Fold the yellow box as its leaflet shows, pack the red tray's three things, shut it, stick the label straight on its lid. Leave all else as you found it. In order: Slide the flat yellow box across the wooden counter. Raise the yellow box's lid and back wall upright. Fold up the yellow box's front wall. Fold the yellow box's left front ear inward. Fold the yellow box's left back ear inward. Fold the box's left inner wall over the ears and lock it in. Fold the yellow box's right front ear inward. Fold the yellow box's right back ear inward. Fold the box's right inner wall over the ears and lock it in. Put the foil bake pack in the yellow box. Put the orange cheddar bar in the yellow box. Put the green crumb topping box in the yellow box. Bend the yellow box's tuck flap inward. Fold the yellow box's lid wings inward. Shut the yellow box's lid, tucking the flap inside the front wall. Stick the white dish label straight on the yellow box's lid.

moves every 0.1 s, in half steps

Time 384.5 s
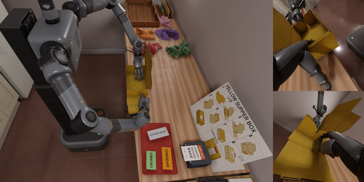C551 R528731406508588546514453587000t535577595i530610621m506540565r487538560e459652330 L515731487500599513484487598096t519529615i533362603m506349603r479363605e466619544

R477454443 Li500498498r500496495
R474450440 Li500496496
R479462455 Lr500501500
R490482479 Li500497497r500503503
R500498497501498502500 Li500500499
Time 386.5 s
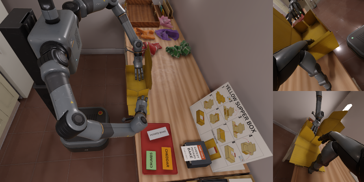C551 R522720393507588546515453587096t517487622i529606623m506607624r482607621e452642321 L515731487500599512484488598096t519529615i533362602m506349603r479362603e466620545

hold
R499500496501502502500
R478498469510510505500
R457496442521520509500
R447494430525524510500
R448496434523524509500
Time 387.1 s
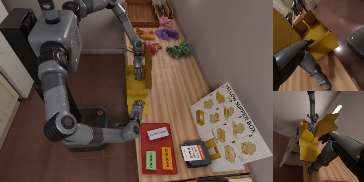C551 R515719385509584554526446580096t517487622i529606623m506607625r482607621e441640317 L515731487500599512485488598096t519529615i533362602m506349603r479362603e466620545

R451506455521526503500
R453516477516528497500e449492486
R458526497511530491500e450502491 Lm500509509
R460532511508532488500e448514495
R459534517505532488500
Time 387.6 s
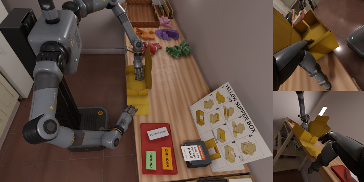C551 R502723378529573562543432560096t517487622i529606623m506607625r482607621e426639313 L515731487500599512484488598096t519529614i533362602m506349603r479362603e466620545

R459534517505532488500 Lm500511510
R460534518507532486500
R460536518505532485500
R460536518504532486500
R460534518504532486500
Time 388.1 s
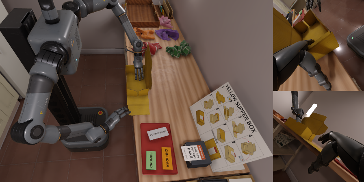C551 R492731382553566554549425544096t517487622i529606623m506607625r482607621e409651317 L515731487500599512484488598096t519529614i533362602m506350604r479362603e466620545

R460534521505534485500
R465534520505532485500
R484536519508528482500
R506536519509522477500
R517536520509518474500
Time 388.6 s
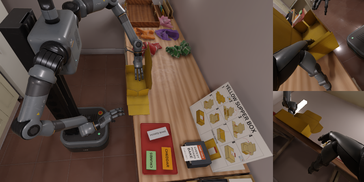C551 R485740387576552539546415524096t517487622i529606623m506607625r482607621e396669330 L515731487500599512484488598096t519529614i533362602m506350604r479362603e466620545

R517534520510518475500
R516534521510518475500
R516536521509520474500
R517536520510520475500
R518534521509518477500
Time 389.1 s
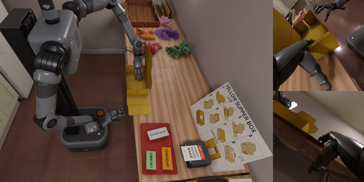C551 R491749392594524526523403508096t517487622i529606623m506607625r482607621e403687350 L515731487500599512484488598096t519529614i533362602m506350604r479362603e466620545

R520532520507516478500
R524528516507514481500
R530516511505510490500
R536508508502506496500
R538504504
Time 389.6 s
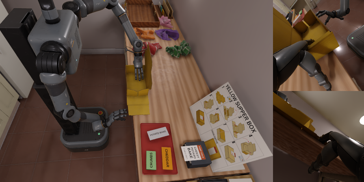C551 R498754395598508516508400501096t517487622i529606623m506607625r482607621e417695370 L515731487500599512484488598096t519529614i533362602m506350604r479362603e466620545

R538500504
R524500500
hold
hold
hold
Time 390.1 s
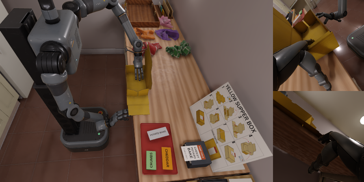C551 R503754395598509516509400501096t517487622i529606623m506607625r482607621e421696371 L515731487500599512484488598096t519529614i533362602m506350604r479362603e466620545

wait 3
R500502500
hold
R501500502
hold
R502498499t500503501i499493501m500497500r500497500
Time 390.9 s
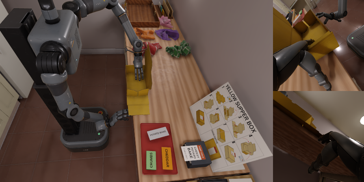C551 R503754395598509516509400501096t517487622i529606623m506607625r482607621e421696371 L515731487500599512484488598096t519529614i533362602m506350604r479362603e466620545

R502480496500496506500t500508502i499487501m500491500r501491500
R502460493498490513500t499511502i499485501m500488500r501488500e448476413
R499448490494486518500t499512501i499487500m500488500r501489500e439462396
R498446491494484524500t500512500i499487500m500488500r501488500e443454404
R499444493492482528500t500510500i499489500m500488500r501488500
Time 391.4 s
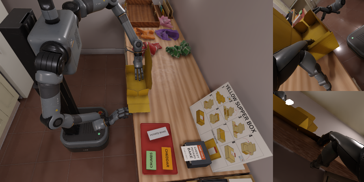C551 R502743394593526526525403507067t517503624i527584625m506589625r484590621e408688351 L515731487500599512484488598096t519529614i533362602m506350604r479362603e466620545

R500444494491482529500t500510500i499495500m500488500r501488500
R503444495490482528500t500510500i500497500m500495500r500495500
R505444496488480526500t500499500i500499500m500501500r500495500
R507446502488480523500t500505500i500494500m500499500
R510446505489480520500t501514498i499489499m500495499
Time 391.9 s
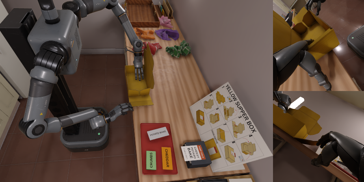C551 R503729394578551537546414523051t517511624i526577625m506580624r484580621e399672332 L515731487500599512484488598096t519529614i533362602m506350604r479362603e466620545

R514448509489478518500t501524496i499486498m500492499
R515450514489476515500i499492498e521450458
R516452518486476512500t499492501i501509501m500505501e527456464
R517454522485476510500m500508502e528462471
R517458525487478509500m500510501e532468475
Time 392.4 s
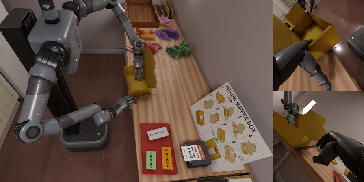C551 R506716399561565545549424544043t517518623i526577625m506577625r484580621e403659322 L515731487500599512484488598096t519529614i533362602m506350604r479362603e466620545

R518460530487478506500m500507501e538472477 Lm500509509
R518464532487478503500e542476482
R522466534489478502500m500501500e549480486
R523472538489478502500i500503500m500497500e559480489
R523478541489478499500i500504500e569478491 Lm500508508
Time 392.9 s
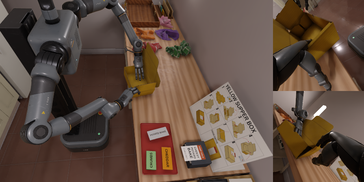C551 R510708408549572548540432562047t516515624i526575624m506581625r484580621e416653317 L516731487501599512482488598096t519529614i533362602m506350605r479362603e466619545

R522482544490476498500i500505500e575478495 Lm500507507
R522486547489476496500i501506501e581474499 Lm500506506
R523492548489476496500i501507501e586474505 Lm500504504
R521500548489476496500i500505500e586474510 Lm500502502
R521506548489476494500e589474518 Lm500501501
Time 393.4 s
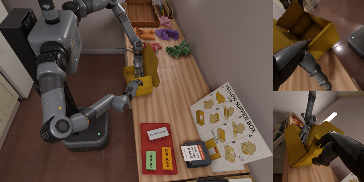C551 R515705420541576551522438575048t516515624i526579625m506580625r484580621e438646317 L515731487500599513483487598096t519529614i533362602m506349604r479362603e466619545

R519512547492474494500e588476525 Lm500501500
R523518541493472492500e587476530
R522524534491472492500e583474534 Lm500502502
R517528525485478492500e563478530 Li500501501m500506506
R510526521478482493500t501501500i500499501e546484526 Lm500508508
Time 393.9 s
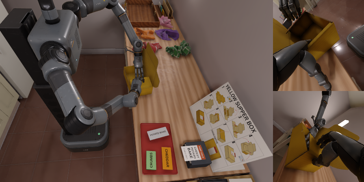C551 R520711428535579551499446584053t515512623i527583624m506580625r484580621e459639325 L515731487500599513484487598096t519529614i533362602m506349603r479362603e466619545

R504524517469490492500t501504500i500499500m500498499r500495500e531486518 Li500502502
R500522516465496493500t502509499i500496500m500497499 Lm500506507
R497522515462496493500 Lm500504505
R497522515462496493500t502508500 Li500500499m500504505
R497526515464498495500t502507500i500497500 Li500499499m500505506
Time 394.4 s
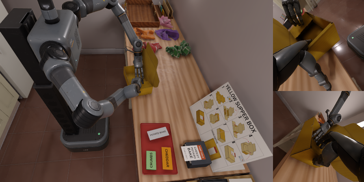C551 R520716430539589524492477597048t515514623i527580625m506577624r485575621e467634329 L515731487500599513484488598096t519529614i533363603m506350604r479362603e466620545

R499530514462500496500t502508500 Li500498498m500506506
R498530513461500497500t503506500i500499500 Li500499499m500507506
R496530511465500499500t503504500i500501500m500501500 Lm500503502
R497522508479500500500t503503500i500502500 Li500500501
Rt502503500 Lm500504504
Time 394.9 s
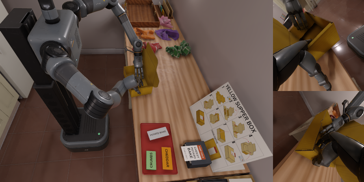C551 R521721431541591499491505599050t515512623i527580624m506577624r485575621e476630337 L515731487500599512484488598096t519529614i533362602m506349603r479362603e466620545

R497508503498500501500t502503500i500502500 Lm500506506
Rt502504500 Li500501501m500508508
Rt502506500 Li500499498
R500506503t502510500i500498500m500499500 Li500496496
R504508502500496500500t502519498i499492500m500496500 Li500498497
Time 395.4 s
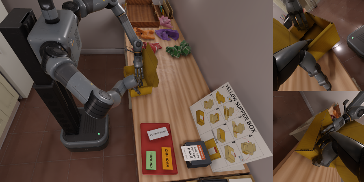C551 R520721431541591499491506599050t515513623i527581624m506578624r485575621e477630337 L515731487500599512484488598096t519529614i533361601m506350604r479362603e466620545

R511510501499492498500t502522497i499491499m500495499 Li500501501
R514512501497492497500t502522496i499490499m500494499r500499500 Lm500506507
R515512503497492497500t502521496i499489498m500494499r500497500
R514514504499490498500t502520496i499489498m500494499r500496500 Li500501501m500505505
R514514507499490498500t502520496i499490498m500494499r500496500 Lm500504504
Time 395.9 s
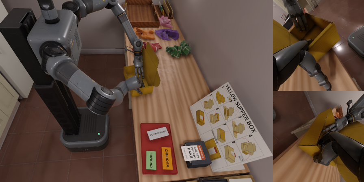C551 R524723429545590499483509598029t516524622i526571623m506569623r485572621e479627340 L516730488501599512482488598096t519529614i533362602m506352607r479362603e465620545

R514512507497490497500t502521496i499491499r500497500 Lm500500499
R515512505497490497500t502521495i500492499m500496500r500497500 Lm500498497
R514512507499490498500t502521495i500492499m500496500r500497500 Lm500496495
R514514504499490498500t502522493i499490498m500495499r500496500 Lm500497496
R514518501499490498500t503523493i499489498m500493499r500496500 Lm500500499
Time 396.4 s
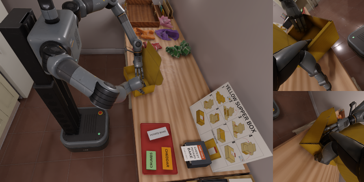C551 R528724429548588501475513596021t515529622i525567623m506566623r486567621e482624343 L515731488501599513482487598096t519529614i533362602m506348602r479362603e465620545

R513520499496490498500t503524492i499489497m500493498 Lm500503504
R508520501t503525492i499489497m500493498r500498500 Li500502502m500504505
R504518502t504524492i499489497r500498500 Li500504504
Rt504523492m500495499r500497500 Lm500504505
Ri499492498m500495500 Li500504504m500504505
